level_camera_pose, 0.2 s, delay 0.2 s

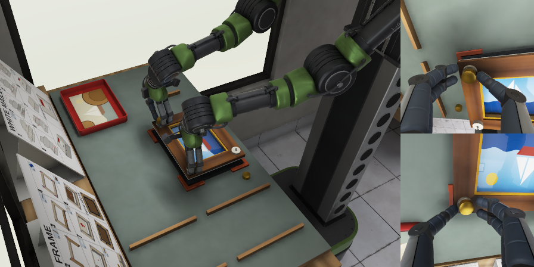R -87 927 983, 10 99 -12, 61 -15 -78, 31, tips 0 -25 146, 12 23 147, -12 23 147. L 20 927 794, 4 99 -15, -25 15 96, 31, tips 0 25 146, 12 -23 146, -12 -24 146. Base. Camera 1886, 3 71 70, 100 -5 0
R478732496510599488561485422031t500500500i500500500m500500500 L505732448504599485475515596031t500500500i500500500m500500500 B500500500

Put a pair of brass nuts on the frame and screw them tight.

R478732496514599503597486521031m500501500 L505732449514599497403514519031i500501500m500500501
